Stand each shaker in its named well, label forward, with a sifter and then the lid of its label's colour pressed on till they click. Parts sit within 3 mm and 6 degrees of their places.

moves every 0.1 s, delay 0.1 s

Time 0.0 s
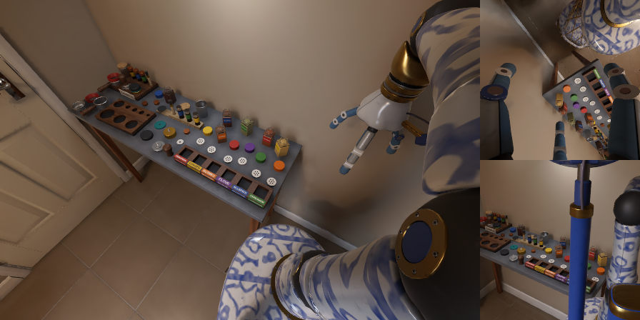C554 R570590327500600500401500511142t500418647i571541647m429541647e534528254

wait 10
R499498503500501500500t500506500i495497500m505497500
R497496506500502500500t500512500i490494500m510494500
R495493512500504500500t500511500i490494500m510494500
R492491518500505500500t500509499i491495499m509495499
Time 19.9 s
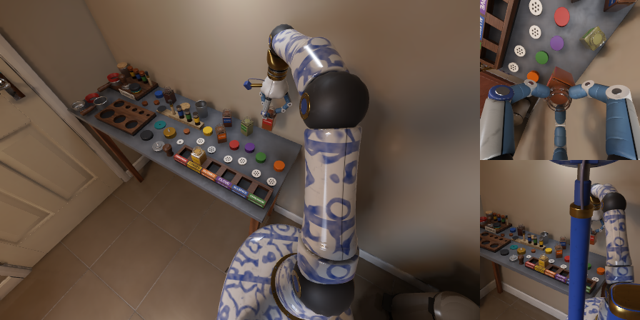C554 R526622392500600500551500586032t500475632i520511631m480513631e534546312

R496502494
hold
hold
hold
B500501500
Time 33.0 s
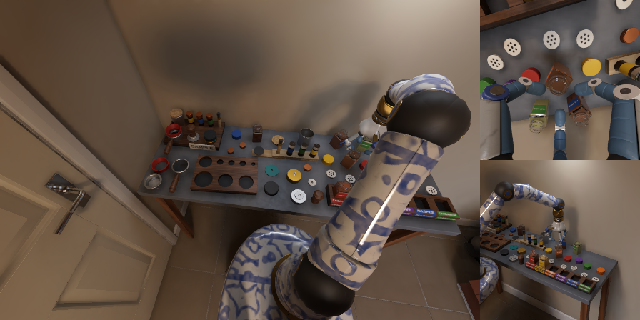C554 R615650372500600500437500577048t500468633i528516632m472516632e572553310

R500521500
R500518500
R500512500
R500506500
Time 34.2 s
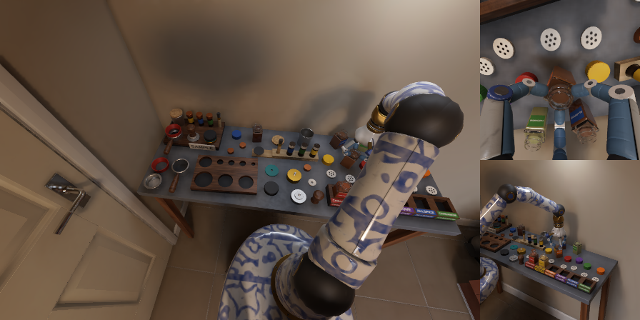C554 R615657371500600500437500577033t500474631i521512630m479511630e574556312

Rt500508496i491494494m509495494
Rt500504498i492496495m507497496
hold
hold
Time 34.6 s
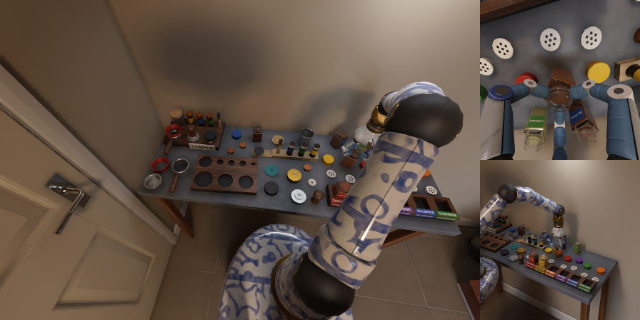C554 R615657371500600500437500577032t500474631i521511630m480511629e574556312

hold
hold
Ri491497495
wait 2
R500492499500501500500
R501484496500502499500
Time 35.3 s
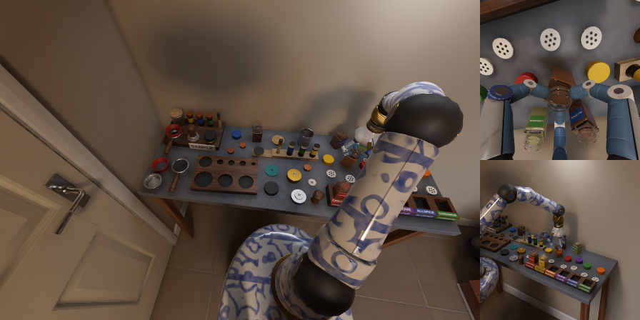C554 R615657371500600500437500578032t500475631i521512630m480511629e574555311

R503472488501506499500
R505462478501511499500t500505498i490496495m508496496
R509456465501518499500t500506497i489495494m510495495
R511457455502524498500t500508496i487494492m511494493
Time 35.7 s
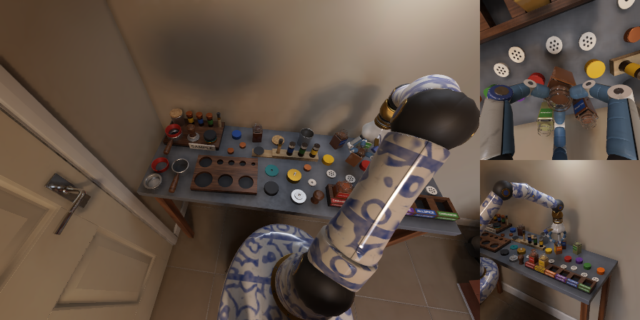C554 R617643365501600501447500585032t500475631i521512630m480511630e569546302

R513468448503527498500i486494491m512493492
R514480444503529498500t500508496
R514491446503528499500
R513497450502526499500
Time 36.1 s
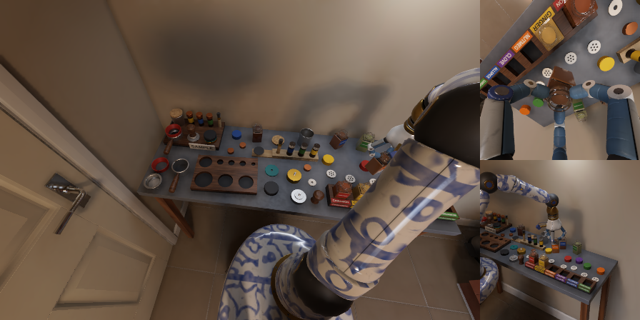C554 R622632342506600505485496599032t500475631i521512630m480511630e563536287

R510503462502520499500
R508509473501514500500
R504519485500508500500
R502527495
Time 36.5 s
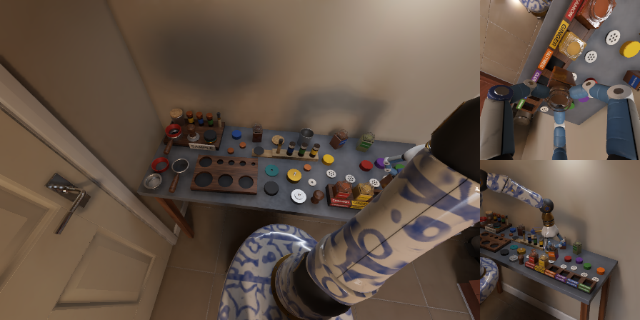C554 R627634328508599506512493599032t500475631i521512630m480511630e562534283

R500525499500501500500
R500517500
R500508500
R500503500
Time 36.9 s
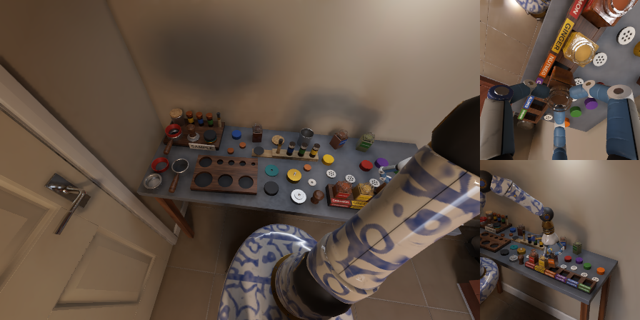C554 R627644327508599506514493599032t500475631i521512630m480511630e565536286

hold
hold
hold
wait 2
R500505500499508500500
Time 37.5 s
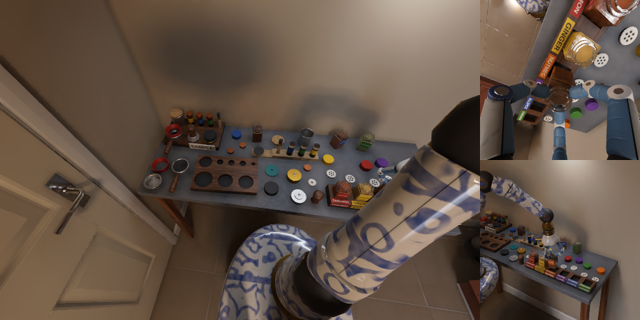C554 R627644327508599506515493599032t500475631i521512630m480511630e565536286

R501510501499514500500
R501509501499510500500
R500505500
R498502498
